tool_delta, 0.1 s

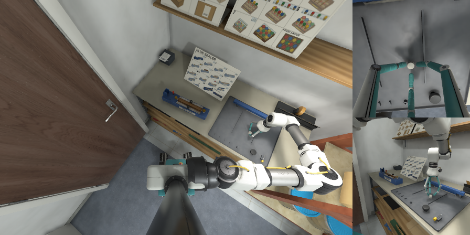R 602 1059 282, 0 100 -1, 37 -1 -93, 32, tips 0 -22 200, 20 11 199, -20 11 200. Base. Camera 1100, -1 93 36, 100 1 0

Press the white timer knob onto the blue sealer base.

R500499507501500500499t500500500i500500500m501500500 B500500500
